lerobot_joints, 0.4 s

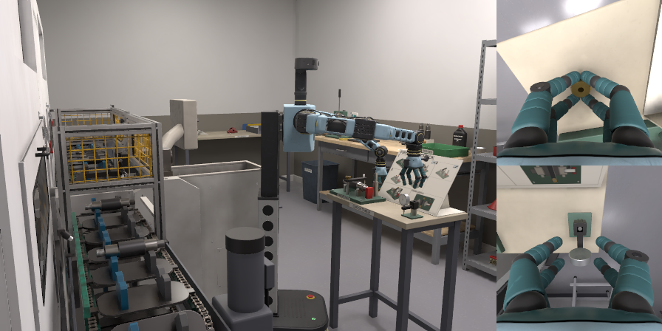R joints 87 37 -97 72 -90 78 -82, 577 -222 119, 3 2 -100, 47 -88 0, 46, tips 19 -31 131, 19 31 131, -19 31 131, -19 -31 131. L joints 82 37 -120 64 -79 56 -53, 547 297 -25, 0 0 -100, 21 -98 0, 0, tips 19 9 130, 19 -6 130, -19 -6 130, -19 11 130. Torso joints 813. Base. Camera -55 -2251 568, -7 98 -18, 100 7 -1
{"right_j1.pos": 86.9, "right_j2.pos": 36.9, "right_j3.pos": -97.2, "right_j4.pos": 72.3, "right_j5.pos": -89.9, "right_j6.pos": 78.2, "right_j7.pos": -82.2, "right_grip.pos": 41, "right_thumb_x.pos": 18.6, "right_thumb_y.pos": -31.1, "right_thumb_z.pos": 131.3, "right_index_x.pos": 18.6, "right_index_y.pos": 31.2, "right_index_z.pos": 131.1, "right_middle_x.pos": -18.6, "right_middle_y.pos": 31.2, "right_middle_z.pos": 131.0, "right_ring_x.pos": -18.6, "right_ring_y.pos": -31.4, "right_ring_z.pos": 130.6, "left_j1.pos": 82.2, "left_j2.pos": 36.9, "left_j3.pos": -120.0, "left_j4.pos": 63.7, "left_j5.pos": -79.4, "left_j6.pos": 56.0, "left_j7.pos": -52.7, "left_grip.pos": 0, "left_thumb_x.pos": 19.4, "left_thumb_y.pos": 9.2, "left_thumb_z.pos": 129.8, "left_index_x.pos": 18.6, "left_index_y.pos": -6.0, "left_index_z.pos": 130.1, "left_middle_x.pos": -18.6, "left_middle_y.pos": -5.9, "left_middle_z.pos": 129.9, "left_ring_x.pos": -18.6, "left_ring_y.pos": 10.6, "left_ring_z.pos": 130.2, "t1.pos": 813.0, "forward.pos": 0.0, "left.pos": 0.0, "turn_left.pos": 0.0}

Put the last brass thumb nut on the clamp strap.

{"right_j1.pos": 86.9, "right_j2.pos": 37.0, "right_j3.pos": -97.2, "right_j4.pos": 72.4, "right_j5.pos": -89.9, "right_j6.pos": 78.2, "right_j7.pos": -82.1, "right_grip.pos": 41, "right_thumb_x.pos": 18.5, "right_thumb_y.pos": -31.2, "right_thumb_z.pos": 131.8, "right_index_x.pos": 18.6, "right_index_y.pos": 31.3, "right_index_z.pos": 131.1, "right_middle_x.pos": -18.6, "right_middle_y.pos": 31.3, "right_middle_z.pos": 131.0, "right_ring_x.pos": -18.6, "right_ring_y.pos": -31.7, "right_ring_z.pos": 130.6, "left_j1.pos": 87.4, "left_j2.pos": 40.1, "left_j3.pos": -119.8, "left_j4.pos": 69.5, "left_j5.pos": -80.0, "left_j6.pos": 59.6, "left_j7.pos": -50.2, "left_grip.pos": 0, "left_thumb_x.pos": 19.0, "left_thumb_y.pos": 3.0, "left_thumb_z.pos": 127.1, "left_index_x.pos": 18.6, "left_index_y.pos": 5.0, "left_index_z.pos": 124.4, "left_middle_x.pos": -18.6, "left_middle_y.pos": 4.6, "left_middle_z.pos": 124.4, "left_ring_x.pos": -18.6, "left_ring_y.pos": -0.8, "left_ring_z.pos": 125.4, "t1.pos": 813.1, "forward.pos": 0.0, "left.pos": 0.1, "turn_left.pos": 0.0}
